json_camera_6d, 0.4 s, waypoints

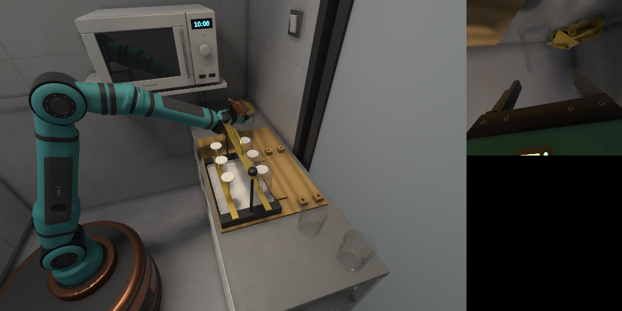R 51 -227 1122, 49 -36 80, -87 -29 40, 97. Base. Camera 1420, -3 -78 -63
{"arm": {"position": [0.051, -0.227, 1.122], "rotation": [-0.084, 0.887, 0.455, -0.870, -0.287, 0.400], "gripper": 0.097}, "base": [0.000, 0.000, 0.000]}

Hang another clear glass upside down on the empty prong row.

{"arm": {"position": [0.079, -0.232, 1.176], "rotation": [-0.082, 0.884, 0.460, -0.870, -0.289, 0.399], "gripper": 0.097}, "base": [0.000, 0.000, 0.000]}
